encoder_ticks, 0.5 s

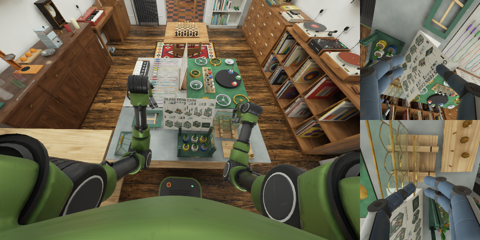R joints 20 10 98 15 -70 156, 576 -372 229, 3 -3 -100, -100 -7 -2, 14, tips 0 -16 146, 12 15 147, -12 15 147. L joints -5 17 127 -14 -101 -154, 551 188 427, 13 -12 -98, 90 43 6, 55, tips 0 36 145, 12 -36 147, -12 -36 146. Torso joints 816. Base. Camera 102 3 986, 51 3 -86, 5 -100 0
2270,2167,3168,2216,1253,3818,14,0,-16,146,12,15,147,-12,15,147,1987,2238,3494,1885,903,290,55,0,36,145,12,-36,147,-12,-36,146,816,0,0,2048

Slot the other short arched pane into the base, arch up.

2278,2198,3088,2179,1296,3897,14,0,-16,146,12,15,147,-12,15,147,1987,2238,3494,1885,902,290,55,0,37,145,12,-36,147,-12,-36,146,816,0,0,2048
